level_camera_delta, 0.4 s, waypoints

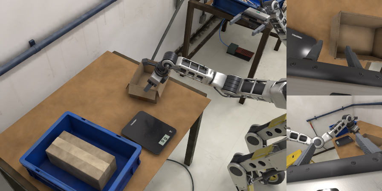R 442 744 1109, -75 10 -65, -65 4 76, 110. L 20 984 987, -40 89 19, 44 0 90, 61. Camera 1130, -1 73 68, 100 1 0

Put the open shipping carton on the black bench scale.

R500500500 L482550512500503500500
